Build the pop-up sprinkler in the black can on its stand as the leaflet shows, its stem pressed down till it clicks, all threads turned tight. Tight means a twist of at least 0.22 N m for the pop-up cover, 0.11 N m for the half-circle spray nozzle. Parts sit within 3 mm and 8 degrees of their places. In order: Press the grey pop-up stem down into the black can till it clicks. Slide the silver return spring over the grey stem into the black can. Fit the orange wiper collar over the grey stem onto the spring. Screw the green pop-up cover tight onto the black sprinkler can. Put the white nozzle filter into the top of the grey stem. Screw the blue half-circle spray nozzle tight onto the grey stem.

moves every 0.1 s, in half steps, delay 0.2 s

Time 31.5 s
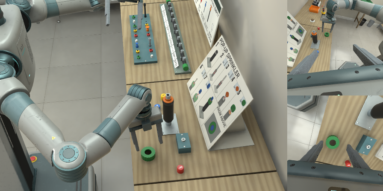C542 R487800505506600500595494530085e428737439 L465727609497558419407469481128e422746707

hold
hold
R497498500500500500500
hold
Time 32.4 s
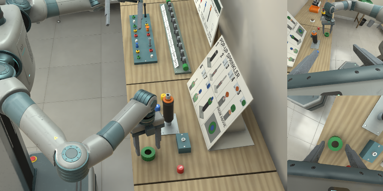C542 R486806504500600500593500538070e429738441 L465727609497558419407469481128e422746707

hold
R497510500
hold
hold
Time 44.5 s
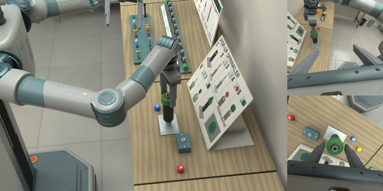C542 R509777546500600500460500592069e457719479 L465728609497558418407469482128e422746707

hold
R496498499500500500481
hold
hold
hold
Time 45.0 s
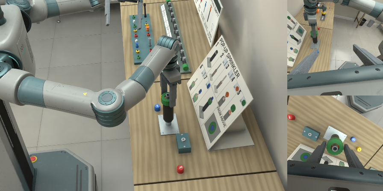C542 R509777546500600500459500591056e457719479 L465728609497558418407469482128e422746707

R497498500500508500500
R497498500500546500494
R497498500500590500500
R497498500500626500500
R496498502500642500500
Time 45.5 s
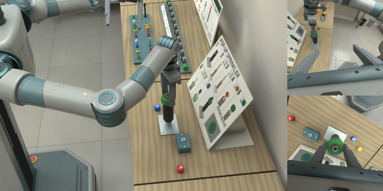C542 R509777546500600500465500594056e457719479 L465728609497558419407469482128e422746707

R496498502500646500500
R496498502500648500500
R496498502500648500500
R496498502500648500500
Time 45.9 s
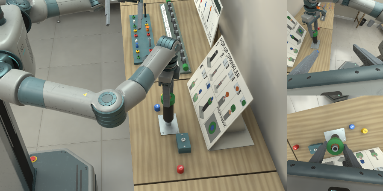C542 R509777546500600500537500593056e457720479 L465728609497558419407469482128e422746707

R498498503500646500500e502500507
R498498503500646500500
R498498503500648500500
R498498503500648500500
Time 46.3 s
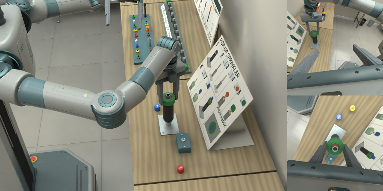C542 R509778546500600500594500535056e457720478 L465727609497558419407469482128e422746707

R499498504500648500500
R499498504500648500500
R499498504500648500500
R500498503500648500500
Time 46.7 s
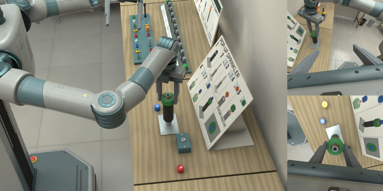C542 R508778546500600500589500455056e457720478 L465728609497558419407469482128e422746707

R500498503500648500500
R500498503500648500500
R500498503500648500500
R502498501500648500500e502502507
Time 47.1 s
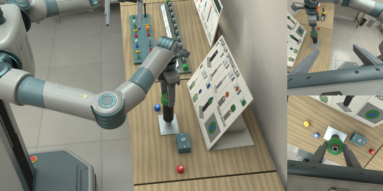C542 R508778546500600500527500404056e457721479 L465727609497558419407469481128e422746707

R502498501500648500500
R502498501500648500500
R500498500500648500500
R500498500500646500500
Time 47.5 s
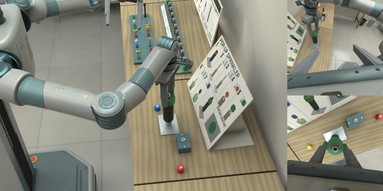C542 R508778546500600500447500415056e457722479 L465727609497558419407469481128e422746707

R500498500500646500500
R500498500500640500500
R500498500500602500500
R498498499500558500500
